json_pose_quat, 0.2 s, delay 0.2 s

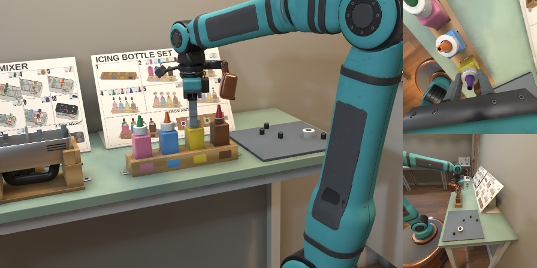R 491 -28 121, 0 0 -100, 75 -67 0, 34. Camera -494 848 506, 70 -64 -31, -68 -73 -4
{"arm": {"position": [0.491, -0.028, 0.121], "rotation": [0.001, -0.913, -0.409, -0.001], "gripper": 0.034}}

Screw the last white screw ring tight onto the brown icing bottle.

{"arm": {"position": [0.490, -0.028, 0.121], "rotation": [0.003, -0.916, -0.402, 0.003], "gripper": 0.045}}
